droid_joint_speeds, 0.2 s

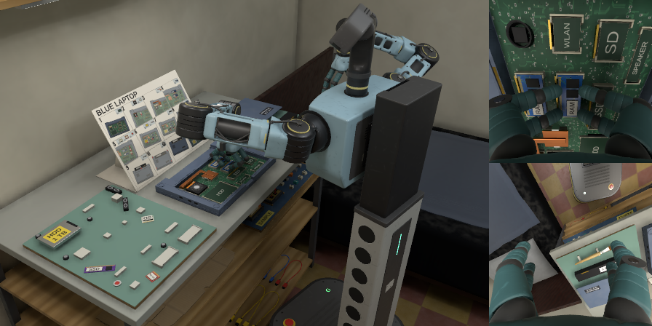R joints 113 85 -81 136 115 -110 -24, 300 -292 1043, 0 0 -100, 20 98 0, 112, tips 19 -66 131, 19 66 131, -19 66 131, -19 -66 131. L joints 102 40 -116 109 93 -70 81, 436 143 834, 0 0 -100, -97 -26 0, 18, tips 19 17 108, 19 -18 109, -19 -18 109, -19 17 109. Torso joints 637. Base. Camera -622 1084 1740, 61 -59 -53, -69 -72 0

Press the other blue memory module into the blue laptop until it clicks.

[-0.01, -0.02, -0.01, -0.02, -0.01, 0.00, 0.00, 0.00, 0.000, 0.000, 0.000, 0.000, 0.000, 0.000, 0.000, 0.000, 0.000, 0.000, 0.000, 0.000, -0.07, -0.04, -0.02, -0.06, -0.04, 0.05, 0.00, 0.97, 0.000, 0.000, 0.000, 0.000, 0.000, 0.000, 0.000, 0.000, 0.000, 0.000, 0.000, 0.000, -0.001, 0.000, 0.000, 0.00]
